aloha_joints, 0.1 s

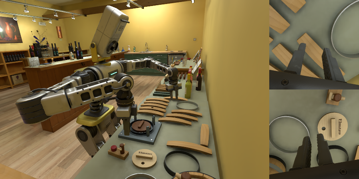R joints 89 79 -80 127 95 -97 34, 330 -310 203, 0 0 -100, -26 97 0, 13. L joints 88 66 -98 105 82 -80 -15, 436 334 113, 7 6 -100, 81 58 9, 32. Torso joints 418. Base. Camera 571 -791 554, -36 88 -31, 93 37 -5
[1.542, 1.152, -1.704, 1.830, 1.432, -1.403, -0.256, 0.29, 1.549, 1.383, -1.395, 2.223, 1.662, -1.692, 0.587, 0.12, 0.418, 0.000, 0.000, 0.000]

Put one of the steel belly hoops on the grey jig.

[1.555, 1.166, -1.750, 1.717, 1.434, -1.346, -0.307, 0.29, 1.549, 1.382, -1.395, 2.223, 1.662, -1.693, 0.587, 0.12, 0.418, 0.000, 0.000, 0.000]
